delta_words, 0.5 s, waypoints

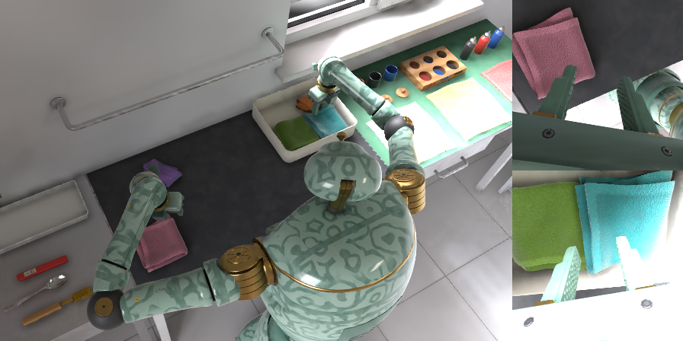R 313 1323 1170, 0 100 8, 80 -4 60, 40. L -165 1244 686, 16 95 25, 99 -15 -7, 45. Base. Camera 1451, 5 83 56, 100 -6 0

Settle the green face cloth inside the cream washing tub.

R left 43 down 41 near 32 tipnear 3 cw 6 tipleft 1 L right 0 B500500500
